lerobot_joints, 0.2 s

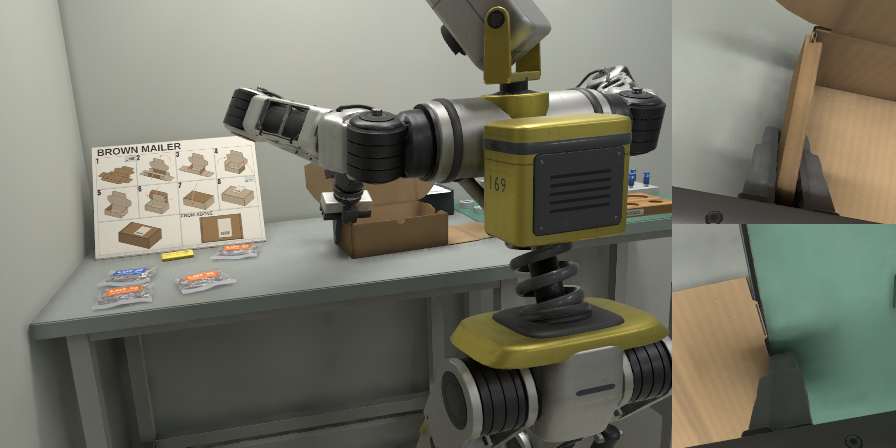R joints 102 36 -124 80 105 -67 37, 518 -240 13, 0 -1 -100, 1 -100 1, 0. L joints 104 34 -123 101 68 -58 77, 528 164 28, 44 6 -90, 1 -100 -6, 11. Torso joints 336. Base. Camera -792 494 386, 95 -23 -23, -25 -97 -7
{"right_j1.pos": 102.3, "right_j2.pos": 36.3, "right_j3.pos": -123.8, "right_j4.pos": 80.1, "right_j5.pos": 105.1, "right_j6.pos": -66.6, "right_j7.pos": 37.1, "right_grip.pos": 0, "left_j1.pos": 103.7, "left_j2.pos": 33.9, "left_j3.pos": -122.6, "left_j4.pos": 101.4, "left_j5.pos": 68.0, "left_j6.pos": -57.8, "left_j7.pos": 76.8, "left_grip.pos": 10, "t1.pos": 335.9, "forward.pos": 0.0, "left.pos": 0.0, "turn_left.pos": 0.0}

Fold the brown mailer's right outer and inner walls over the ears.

{"right_j1.pos": 103.5, "right_j2.pos": 36.0, "right_j3.pos": -122.7, "right_j4.pos": 80.2, "right_j5.pos": 106.3, "right_j6.pos": -68.4, "right_j7.pos": 37.2, "right_grip.pos": 0, "left_j1.pos": 102.4, "left_j2.pos": 31.7, "left_j3.pos": -123.7, "left_j4.pos": 99.9, "left_j5.pos": 67.2, "left_j6.pos": -59.1, "left_j7.pos": 77.8, "left_grip.pos": 6, "t1.pos": 335.2, "forward.pos": -0.2, "left.pos": 0.0, "turn_left.pos": 0.0}
